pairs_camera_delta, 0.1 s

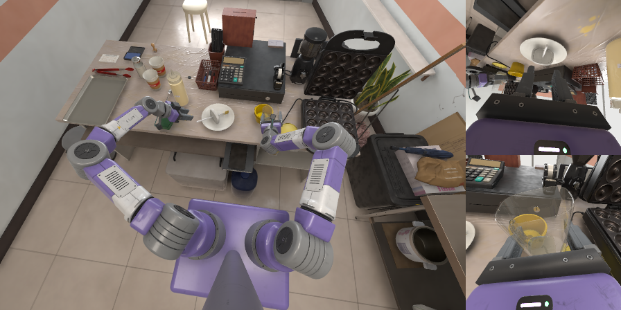R 206 -210 977, 17 -73 66, 96 -3 -28, 79. L -227 -205 933, 57 -4 82, -55 -76 35, 36. Camera 927, 0 -42 -91

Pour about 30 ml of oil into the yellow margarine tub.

R: position x=-36 y=+16 z=-6 rotation rx=+1.0 ry=-6.9 rz=+4.9 grip=-9 | L: position x=+0 y=+0 z=+0 rotation rx=+0.1 ry=-0.1 rz=+0.0
